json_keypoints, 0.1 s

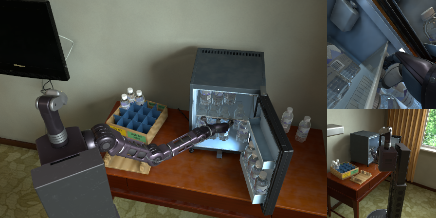R 146 -837 213, 67 -73 -8, -74 -68 0, 28, tips 13 18 105, 20 59 106, 5 59 105, -8 34 56, -18 33 50. Base. Camera -906 -26 1425, 69 -30 -66, -42 -91 -3
{"arm": {"points": [65.3, -748.6, 222.8, 163.9, -820.3, 212.6, 128.5, -852.9, 212.6], "thumb": [12.6, 18.2, 104.6], "index": [19.7, 58.8, 105.5], "middle": [4.8, 59.0, 105.3], "ring": [-8.0, 33.6, 55.6], "little": [-18.0, 32.8, 50.1]}, "base": [0.0, 0.0, 0.000]}

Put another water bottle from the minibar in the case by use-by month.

{"arm": {"points": [65.3, -748.6, 222.7, 161.4, -822.7, 212.5, 131.1, -850.5, 212.5], "thumb": [12.6, 19.6, 104.6], "index": [19.7, 54.0, 105.5], "middle": [4.8, 54.1, 105.3], "ring": [-8.0, 33.9, 55.6], "little": [-18.0, 32.9, 50.0]}, "base": [0.1, 0.2, 0.000]}
